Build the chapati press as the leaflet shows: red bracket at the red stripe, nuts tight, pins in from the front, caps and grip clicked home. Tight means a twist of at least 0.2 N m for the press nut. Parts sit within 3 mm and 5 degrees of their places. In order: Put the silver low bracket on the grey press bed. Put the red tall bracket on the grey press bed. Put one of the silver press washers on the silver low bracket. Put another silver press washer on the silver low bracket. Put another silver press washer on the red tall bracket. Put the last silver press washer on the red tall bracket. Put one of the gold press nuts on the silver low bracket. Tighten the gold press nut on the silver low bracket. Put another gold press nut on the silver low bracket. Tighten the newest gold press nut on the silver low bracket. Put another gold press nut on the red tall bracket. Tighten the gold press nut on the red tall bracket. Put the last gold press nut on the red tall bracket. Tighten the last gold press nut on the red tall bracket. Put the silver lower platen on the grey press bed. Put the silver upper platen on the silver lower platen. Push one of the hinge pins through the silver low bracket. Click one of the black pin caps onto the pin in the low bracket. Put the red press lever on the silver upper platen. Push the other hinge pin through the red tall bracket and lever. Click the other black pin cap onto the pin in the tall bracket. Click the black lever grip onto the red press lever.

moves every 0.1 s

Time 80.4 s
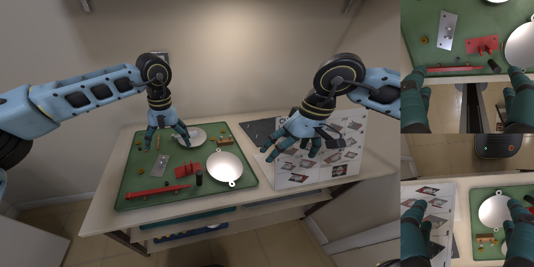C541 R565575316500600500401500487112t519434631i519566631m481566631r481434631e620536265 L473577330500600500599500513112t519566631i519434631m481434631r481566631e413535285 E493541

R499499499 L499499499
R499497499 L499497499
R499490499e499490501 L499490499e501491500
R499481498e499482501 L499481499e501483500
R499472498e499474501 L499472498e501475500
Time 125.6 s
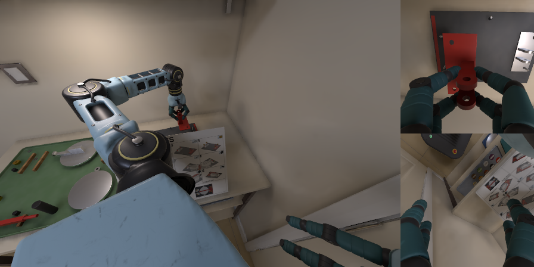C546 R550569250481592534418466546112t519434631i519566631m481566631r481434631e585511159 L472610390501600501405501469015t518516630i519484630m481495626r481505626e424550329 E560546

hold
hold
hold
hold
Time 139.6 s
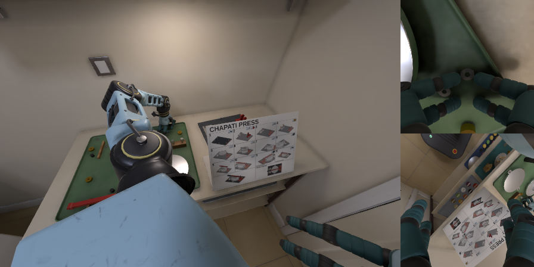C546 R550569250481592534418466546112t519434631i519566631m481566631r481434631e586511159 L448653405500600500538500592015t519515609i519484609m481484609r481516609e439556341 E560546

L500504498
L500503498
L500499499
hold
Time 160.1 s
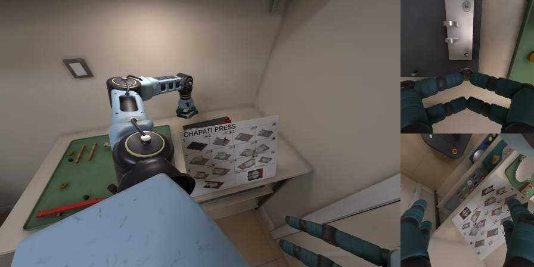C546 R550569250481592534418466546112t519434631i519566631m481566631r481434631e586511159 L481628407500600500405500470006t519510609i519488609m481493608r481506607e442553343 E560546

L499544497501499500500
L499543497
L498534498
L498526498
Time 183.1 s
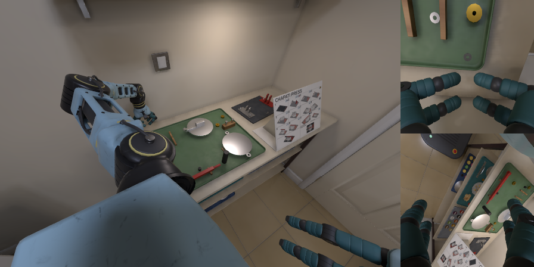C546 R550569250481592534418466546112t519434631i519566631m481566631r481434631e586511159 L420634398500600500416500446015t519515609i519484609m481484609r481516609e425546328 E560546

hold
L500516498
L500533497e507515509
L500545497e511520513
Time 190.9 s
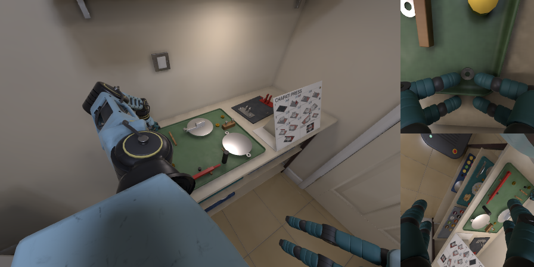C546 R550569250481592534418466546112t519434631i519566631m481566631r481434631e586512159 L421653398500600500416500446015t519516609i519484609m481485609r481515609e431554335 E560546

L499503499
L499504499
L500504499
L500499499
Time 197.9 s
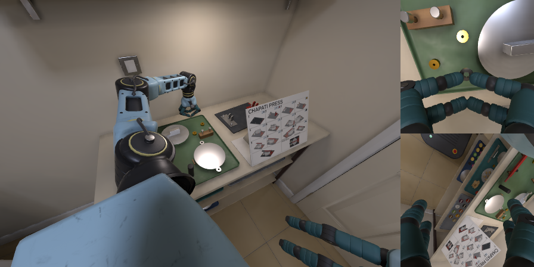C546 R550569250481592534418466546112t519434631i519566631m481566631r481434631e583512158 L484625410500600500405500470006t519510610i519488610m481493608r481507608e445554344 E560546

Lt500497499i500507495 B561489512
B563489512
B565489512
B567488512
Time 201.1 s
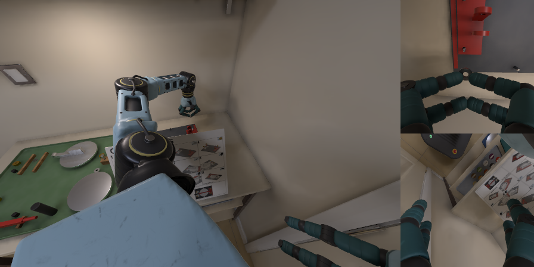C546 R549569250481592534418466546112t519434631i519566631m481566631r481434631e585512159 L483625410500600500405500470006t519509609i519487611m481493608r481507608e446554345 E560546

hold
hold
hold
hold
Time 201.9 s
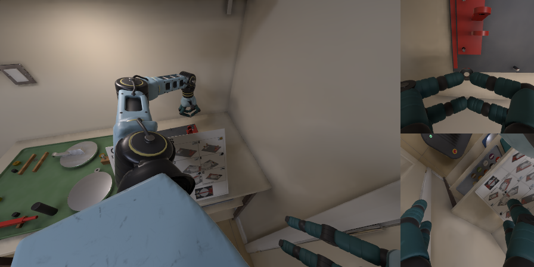C546 R550569250481592534418466546112t519434631i519566631m481566631r481434631e586512159 L484625410500600500405500470006t519510610i519488610m481493608r481507608e447554345 E560546

hold
L503516495
L506533493
L507544491
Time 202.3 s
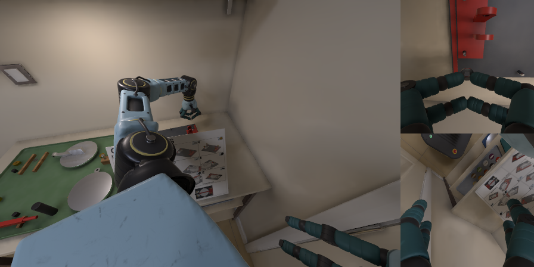C546 R550569250481592534418466546112t519434631i519566631m481566631r481434631e586512159 L485632409500600500405500470006t519511611i519488610m481493608r481507608e448555345 E560546

L506543492
L504535494
L502527496
L500516497
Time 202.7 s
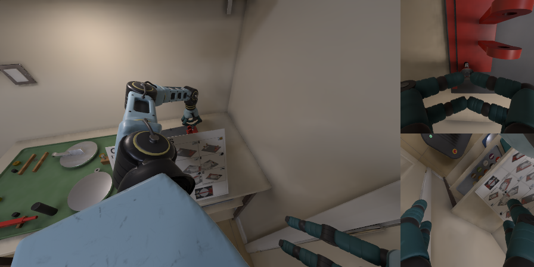C546 R550569250481592534418466546112t519434631i519566631m481566631r481434631e586512159 L486644407500600499405500470006t519511611i519489610m481493608r481507608e451558346 E560546

hold
hold
hold
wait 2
L500499499501501500500t500495497i500505497
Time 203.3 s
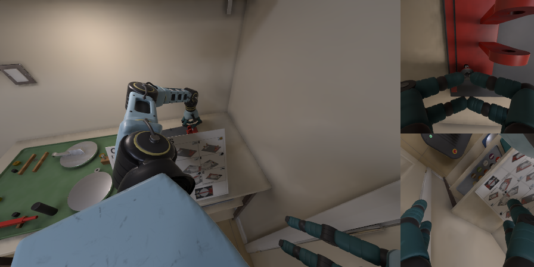C546 R550569250481592534418466546112t519434631i519566631m481566631r481434631e586512159 L486645407500600500405500470006t519511611i519489610m481493608r481507608e451559346 E560546

hold
L500500499
L500502499
L500504499
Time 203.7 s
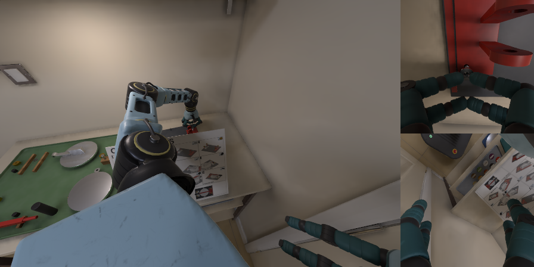C546 R550569250481592534418466546112t519434631i519566631m481566631r481434631e586512159 L486646407500600500404500471006t519510610i519488610m481493608r481507608e451559346 E560546

L500505499
L499505499
L500498499
L500495499
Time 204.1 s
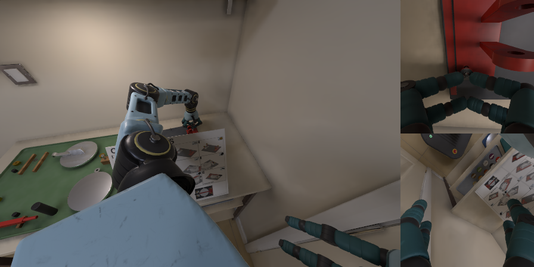C546 R550569250481592534418466546112t519434631i519566631m481566631r481434631e586512159 L486647407500600500404500471006t519510610i519488610m481493608r481507608e452560347 E560546

hold
hold
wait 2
L499498499
L499497499
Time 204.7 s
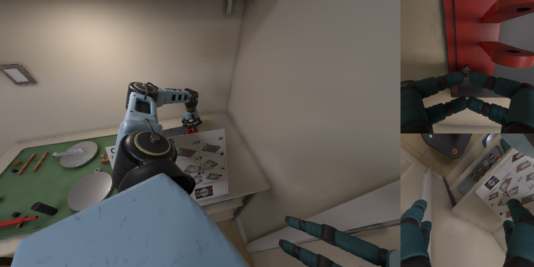C546 R550569250481592534418466546112t519434631i519566631m481566631r481434631e586512159 L486646408500600500404500471006t519510610i519488610m481493608r481507608e452559346 E560546

hold
hold
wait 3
L500498498
hold
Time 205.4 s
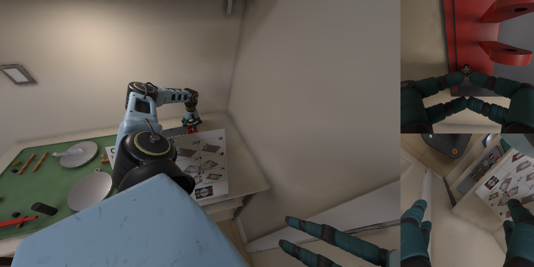C546 R550569250481592534418466546112t519434631i519566631m481566631r481434631e586512159 L486645407500600500404500471006t519510610i519488610m481493608r481507608e451559346 E560546

L499499498
L499501498499500499500
L499503498
L500505499
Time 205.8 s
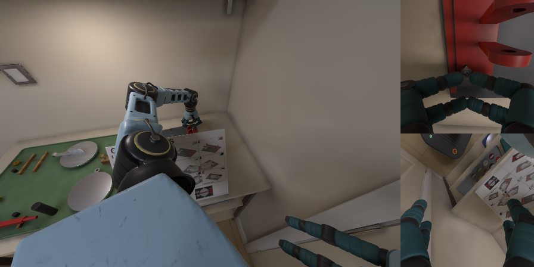C546 R550569250481592534418466546112t519434631i519566631m481566631r481434631e586512159 L486646407501600500404500471006t519510610i519488610m481493608r481507608e451559346 E560546

L500505499
L500506499
L499505498
L499506498
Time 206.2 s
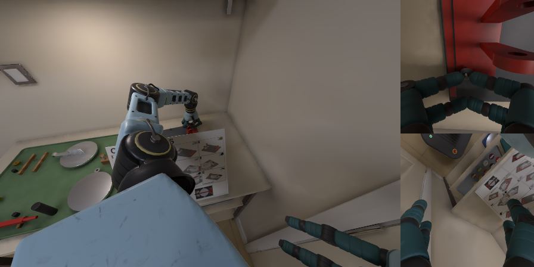C546 R550569250481592534418466546112t519434631i519566631m481566631r481434631e586512159 L486648407501600499404500471006t519510610i519488610m481493608r481507608e452560347 E560546

L499505499
L500505499
L500505499
L500504498
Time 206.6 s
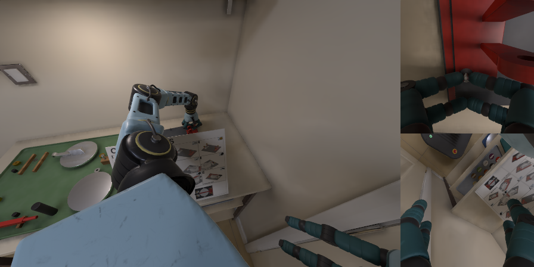C546 R550569250481592534418466546112t519434631i519566631m481566631r481434631e586512159 L486650407501600499404500471006t519510610i519488610m481493608r481507608e453561347 E560546

hold
hold
L500500499
hold
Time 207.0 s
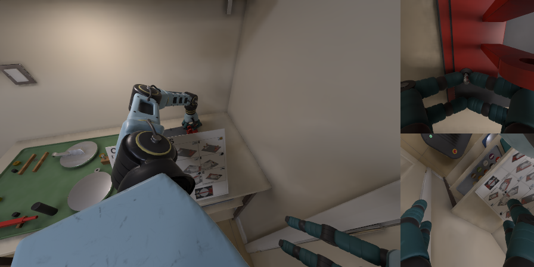C546 R550569250481592534418466546112t519434631i519566631m481566631r481434631e586512159 L486651407501600499404500471006t519510610i519488610m481493608r481507608e454561347 E560546

hold
Lt500497498i500505497
Lt500499499i500502499m500501500r500499500
Lt500501500i500499500m500499500r500501500
Lt500504500i500496500m500496500r500503500
Lt500506500i500494500m500494500r500506500
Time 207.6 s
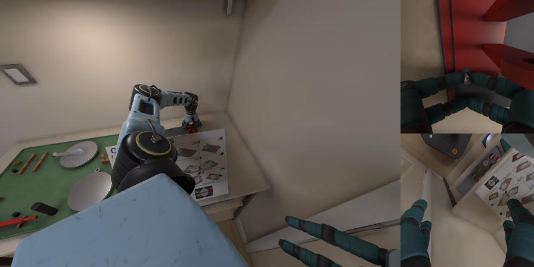C546 R550569250481592534418466546112t519434631i519566631m481566631r481434631e586512159 L486651407501600499404500471009t519512610i519487610m481491608r481508608e454561347 E560546

Lt500514499i500486499m500487500r500514500
Lt500514499i500486499m500488501r500512501
Lt500511499i500487499r500509501
Lt500505499i500499499
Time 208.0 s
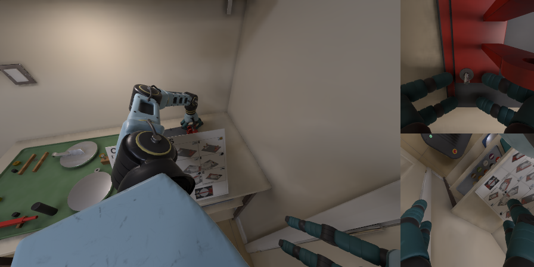C546 R550569250481592534418466546112t519434631i519566631m481566631r481434631e586512159 L486651407501600499404500471034t519525609i519475609m481480609r481520609e454561347 E560546

Lt500499500i500503500m500498500r500502500
Lt500498500
Lr500501500
Lt500498500
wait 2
L499480498t500495500i500505500m500505500r500495500
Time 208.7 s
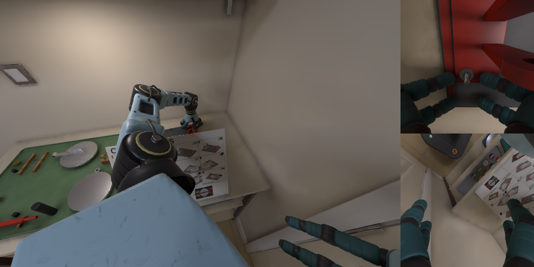C546 R550569250481592534418466546112t519434631i519566631m481566631r481434631e586512159 L486651407501600499404500471028t519522609i519478609m481478609r481522609e454561347 E560546

L499461498
L498445498501503500500t500495500i500505500m500505500
L497442497500509500500t500499500i500503499m500502499r500498499
L494449496500519500500t500494497i500509495m500509495r500491495
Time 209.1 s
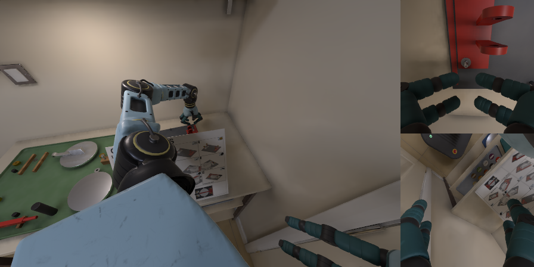C546 R550569250481592534418466546112t519434631i519566631m481566631r481434631e586512159 L486637407501600500403501474018t519517609i519483609m481483609r481517609e448556345 E560546

L492459496500529501500t500498499i500504498m500504498r500496498
L490468495500537501500t500494497i500509495m500509495r500491495
L488473495500541500500t500502502i500497503m500497503r500503503
L487476494499543500500t500502502
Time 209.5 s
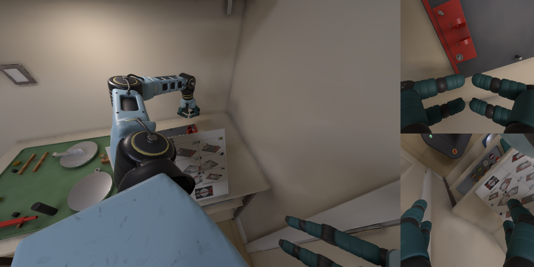C546 R550569250481592534418466546112t519434631i519566631m481566631r481434631e586512159 L483625406500600501401500511007t519513607i519490605m481490605r481510605e442552343 E560546

L487478494499544500500
L488480494500545500500
L488481494500545500500
L488483494500545500500
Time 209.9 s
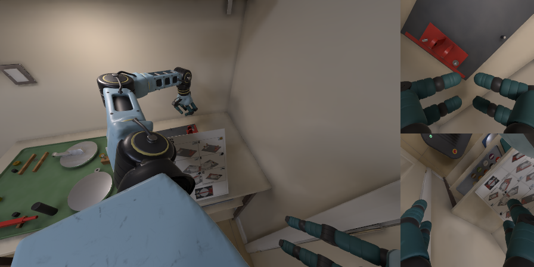C546 R550569250481592534418466546112t519434631i519566631m481566631r481434631e586512159 L479618404501600500419500559015t519516609i519485609m481485609r481515609e438549340 E560546

L487484494500545501500e490498494
L487485495500545500500
L488486495500545500500
L488488495500544500500
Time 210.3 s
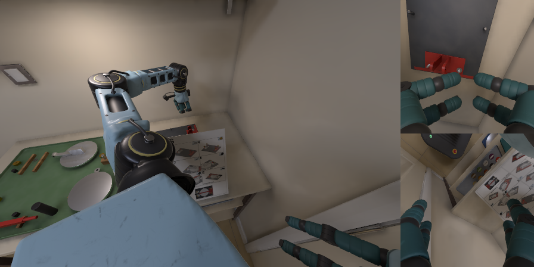C546 R550569250481592534418466546112t519434631i519566631m481566631r481434631e586512159 L475613403500600500459500591015t519516609i519485609m481485609r481515609e435548338 E560546

L488489494500544500500
L488490494500544500500
L488491494500545500500
L488492495500545500500
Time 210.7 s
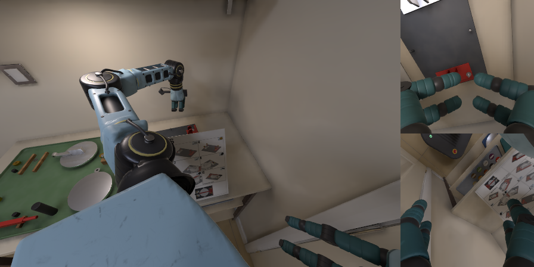C546 R550569250481592534418466546112t519434631i519566631m481566631r481434631e586512159 L471610402500600500509500600015t519516609i519485609m481485609r481515609e432546336 E560546

L488494494500545500500
L488495494500545500500e492500493
L488497494500544500500
L488498495500544500500
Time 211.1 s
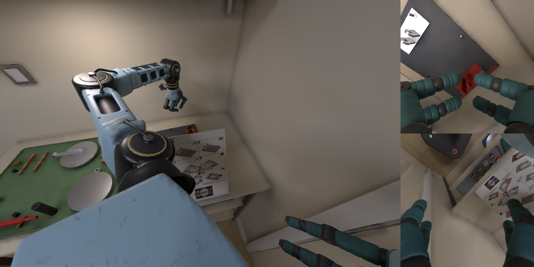C546 R550569250481592534418466546112t519434631i519566631m481566631r481434631e586512159 L467608400500600500558500582015t519516609i519485609m481485609r481515609e430546333 E560546

L488499494500544500500
L488500494500545500500
L488501494500545500500
L489503494500545500500
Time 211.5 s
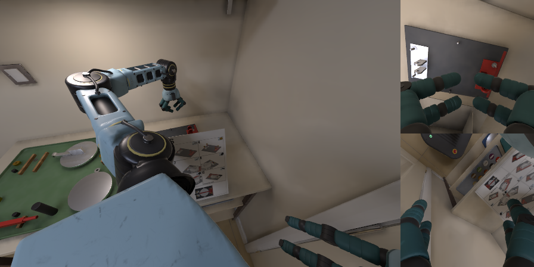C546 R550569250481592534418466546112t519434631i519566631m481566631r481434631e586512159 L463609399500600500591500542015t519516609i519485609m481485609r481515609e428545331 E560546

L488504494500545500500e494500494
L488505494500545500500e494501494
L488506494500545499500e493503493
L488508494500544500500
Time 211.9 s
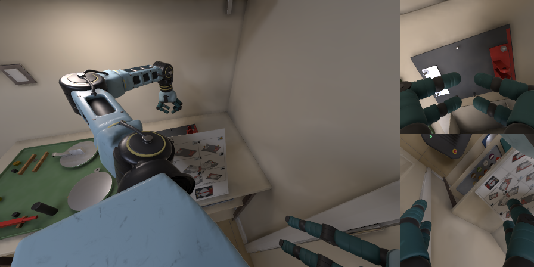C546 R550569250481592534418466546112t519434631i519566631m481566631r481434631e586512159 L459610397500600499600500491015t519516609i519485609m481485609r481515609e425545329 E560546

L488509494500544500500
L488511494500544500500
L488511494500545500500
L488513494500545500500
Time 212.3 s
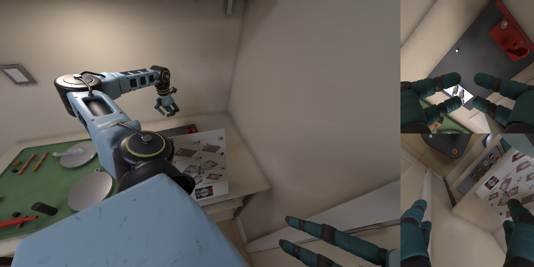C546 R550569250481592534418466546112t519434631i519566631m481566631r481434631e586512159 L456614396500600500583500444015t519516609i519485609m481485609r481515609e424545327 E560546

L488514494500545500500e496503496
L488515494500544500500e496504496
L488514494500542500500e496504496
L491510495500530500500
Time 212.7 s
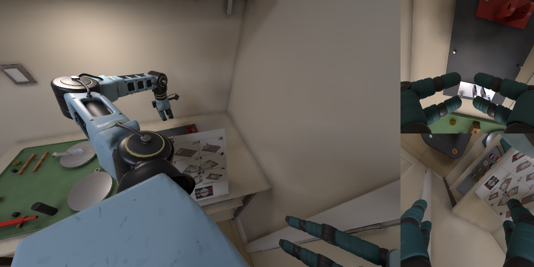C546 R550569250481592534418466546112t519434631i519566631m481566631r481434631e586512159 L452619394499600500544500410015t519516609i519485609m481485609r481515609e422545326 E560546

hold
L499501498500506500500
hold
L500499499
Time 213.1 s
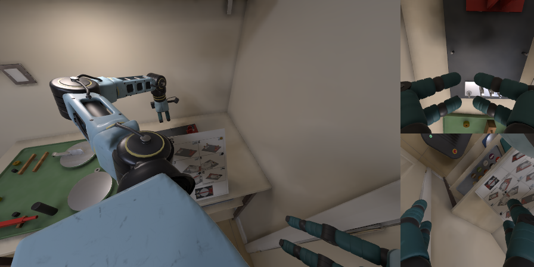C546 R550569250481592534418466546112t519434631i519566631m481566631r481434631e586512159 L451621393499600499530500405015t519516609i519485609m481485609r481515609e422546325 E560546

hold
B499500500
B495501500
B488503500
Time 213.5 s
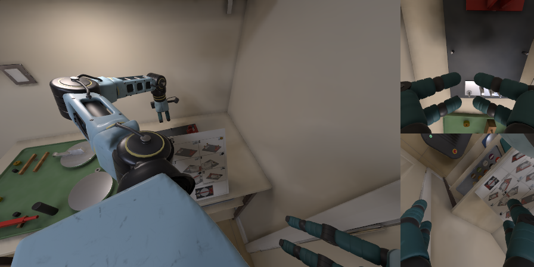C546 R550569250481592534418466546112t519434631i519566631m481566631r481434631e586512159 L450621393499600499530500405015t519516609i519485609m481485609r481515609e422545325 E560546

B481505500
B475507500
B469508500
B463510500
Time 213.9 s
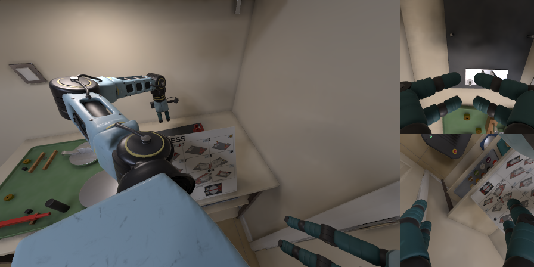C546 R549569250481592534418466546112t519434631i519566631m481566631r481434631e587512160 L450621393499600499530500405015t519516609i519485609m481485609r481515609e423545326 E560546

B457511501
B452512501
B447513501
B443515500
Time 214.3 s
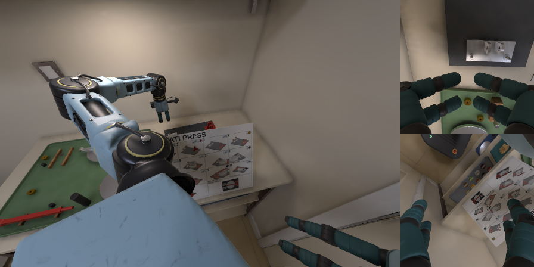C546 R549569250481592534418466546112t519434631i519566631m481566631r481434631e588512160 L450621393499600499530500405015t519516609i519485609m481485609r481515609e424545326 E560546

B438516500
B435517500
B432518501
B430519501
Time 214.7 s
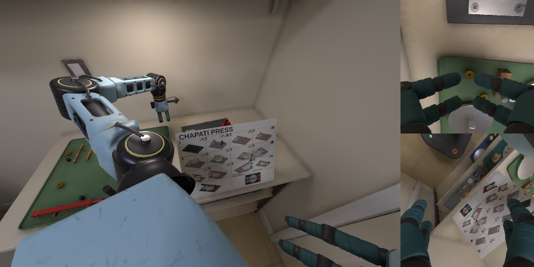C546 R550569250481592534418466546112t519434631i519566631m481566631r481434631e589512160 L450621393499600499530500405015t519516609i519485609m481485609r481515609e425545326 E560546

B427519501
B426519500
B425519500
B425519501
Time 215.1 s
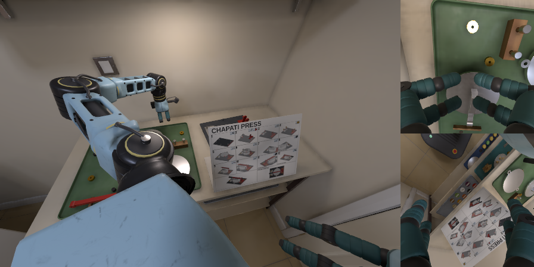C546 R550569250481592534418466546112t519434631i519566631m481566631r481434631e590512161 L451621393499600499530500405015t519516609i519485609m481485609r481515609e426546327 E560546

B426519501
B427519501
B428519500
B430518500
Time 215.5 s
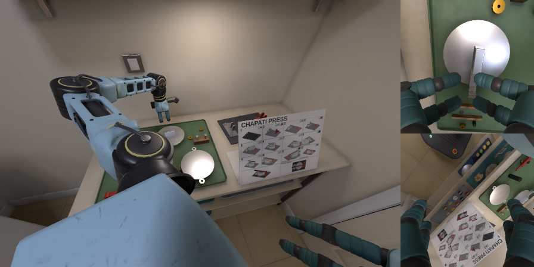C546 R550569250481592534418466546112t519434631i519566631m481566631r481434631e590512160 L451621393499600499530500405015t519516609i519485609m481485609r481515609e426546326 E560546

B433517500
B436517501
B439516501
B444515501
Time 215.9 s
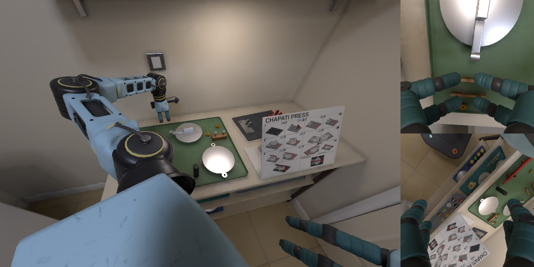C546 R550569250481592534418466546112t519434631i519566631m481566631r481434631e589512160 L451621394499600500530500405015t519516609i519485609m481485609r481515609e425546326 E560546

B449513500
B454512500
B458511500
B464509501
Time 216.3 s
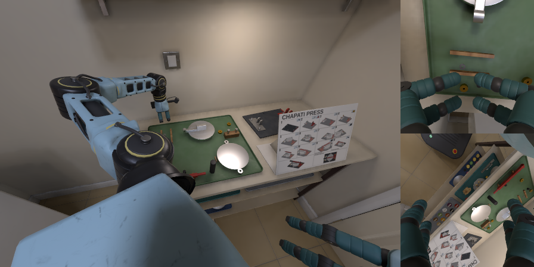C546 R550569250481592534418466546112t519434631i519566631m481566631r481434631e588512160 L451620393499600500530500405015t519516609i519485609m481485609r481515609e424546326 E560546

B470507500
B477506500
B483505500
B490503500
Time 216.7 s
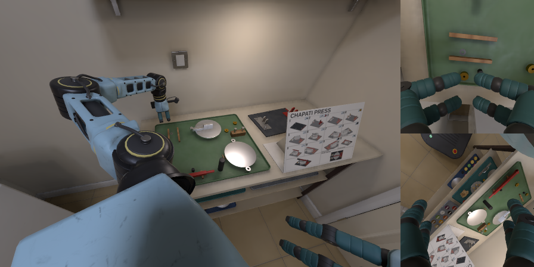C546 R550569250481592534418466546112t519434631i519566631m481566631r481434631e587512160 L451621394500600500530500405015t519516609i519485609m481485609r481515609e423546326 E560546

hold
hold
L502502500
L501518504
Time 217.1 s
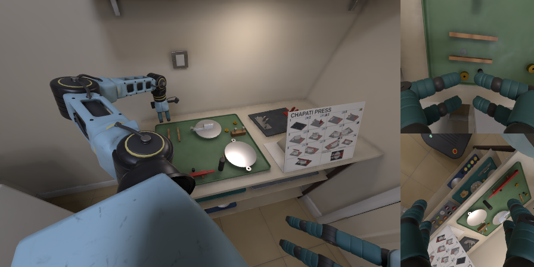C546 R550569250481592534418466546112t519434631i519566631m481566631r481434631e586512159 L451621394499600499530500405015t519516609i519485609m481485609r481515609e422546325 E560546

L499536508500501499500
L499550508
L499555506501501500500
L500556503
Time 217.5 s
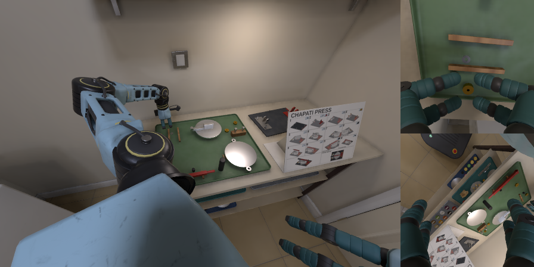C546 R550569250481592534418466546112t519434631i519566631m481566631r481434631e586512159 L451637396500600499530499404015t519516609i519485609m481485609r481515609e427548331 E560546

L499553500
L499543499
L499530498
L499516499
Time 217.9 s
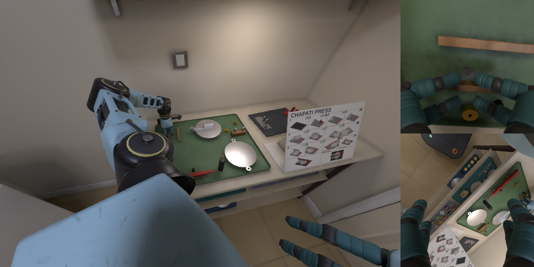C546 R550569250481592534418466546112t519434631i519566631m481566631r481434631e586512159 L451651397499600499530500404015t519516609i519485609m481485609r481515609e433552336 E560546

hold
hold
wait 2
L499500498
L499500498500500499500
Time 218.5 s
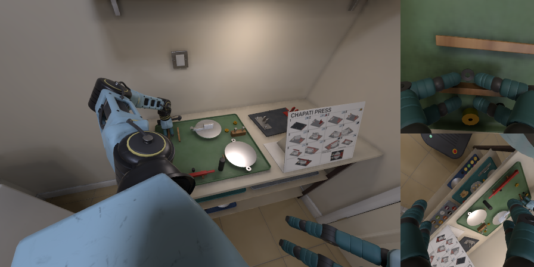C546 R550569250481592534418466546112t519434631i519566631m481566631r481434631e586512159 L450652397499600500529500404015t519516609i519485609m481485609r481515609e433552337 E560546

L498501498
L498501498
L498502498
L499503498
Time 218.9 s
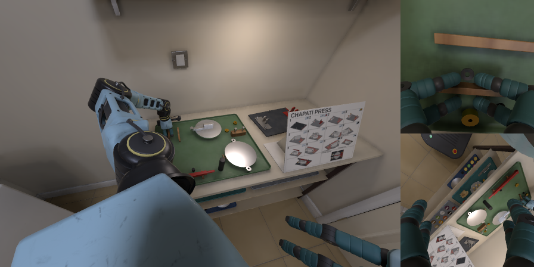C546 R550569250481592534418466546112t519434631i519566631m481566631r481434631e586512159 L450653396500600500530500404015t519516609i519485609m481485609r481515609e433552337 E560546

L499504499
L500504499
L500499499
hold
